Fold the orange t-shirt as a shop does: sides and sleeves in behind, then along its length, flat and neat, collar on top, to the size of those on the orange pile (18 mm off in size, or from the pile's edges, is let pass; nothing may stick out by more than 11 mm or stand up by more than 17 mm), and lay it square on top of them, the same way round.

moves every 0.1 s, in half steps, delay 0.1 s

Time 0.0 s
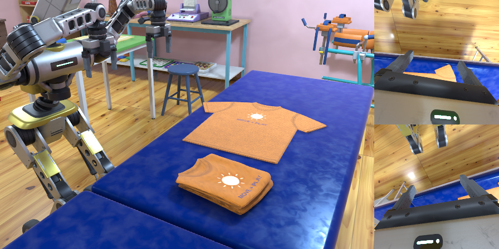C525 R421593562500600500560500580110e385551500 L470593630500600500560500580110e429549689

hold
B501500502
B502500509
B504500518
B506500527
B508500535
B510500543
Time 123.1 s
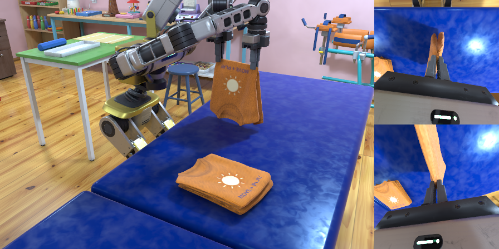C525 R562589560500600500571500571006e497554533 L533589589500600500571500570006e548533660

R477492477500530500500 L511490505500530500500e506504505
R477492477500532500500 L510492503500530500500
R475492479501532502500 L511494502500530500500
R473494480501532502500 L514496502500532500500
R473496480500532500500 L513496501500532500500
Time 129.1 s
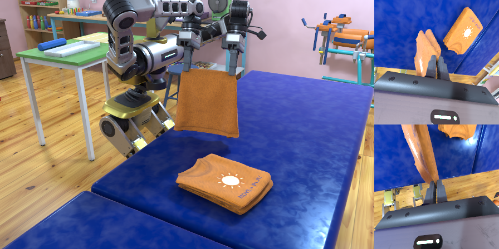C525 R500588547487593466467464413005e452532519 L538588533487593466467464413006e551558619

R496504505498516501500e504490512 L488504486497514502500
R497506507498512501500 L493504493498510501500
R499508506500506500500 L493508497
R499518506500504500500 L497518500500504500500
R500526507 L500526503500504500500
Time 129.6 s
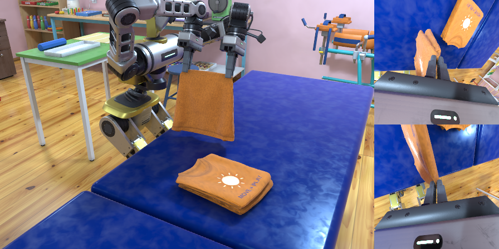C525 R499589549483593467458463417005e454531521 L536589530483593466459462417006e550561618

R503532510 L501532509
R503536510 L503536510
R504536512 L504536512
R506532515 L506532515e518510519
R509530520 L509530520e520508525
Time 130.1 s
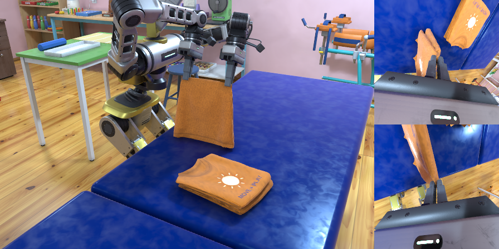C525 R500598551482593466458462418005e459532522 L536598533483593467457462418006e555565621

R513532525 L513530525
R515530528502502499500 L514532527
R514528530 L515528528
R514524527 L514524527
R513520522 L512520524
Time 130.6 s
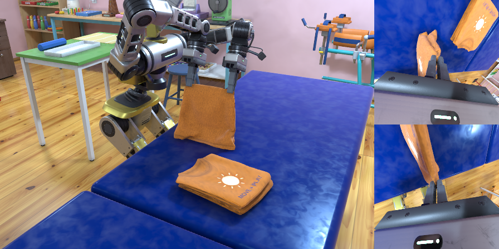C525 R503606558483593467457463418005e468532526 L540606539483593466457462418006e561569629

R510514517500500500500 L510516517
R506510513 L506510513
R503506508 L505504507
L501502502
hold
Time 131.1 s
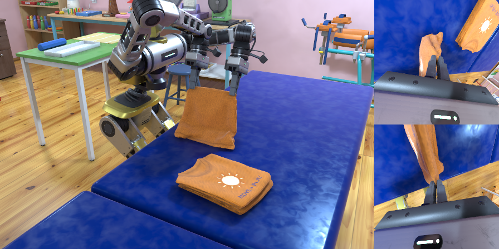C525 R505609562483593467457463418005e472532529 L542609543483593467457462418006e563570632

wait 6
R502506503 L501506504
R504512509 L504512509
R508520514e516500516 L509520516502500499500
R511528519502500499500e523502518 L511526519e508506519
R512534524 L512534524e512508524
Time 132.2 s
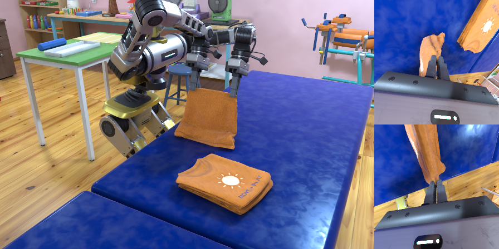C525 R507613564483593467457463418005e475533531 L543613545483593467457463417006e565572634

R514538527503500498500 L514538527502500499500
R514540530 L516542530504500499500
R514542530 L516542530
R516542530502500499500 L514542530502502499500
R516540530503500498500 L514540530502502499500
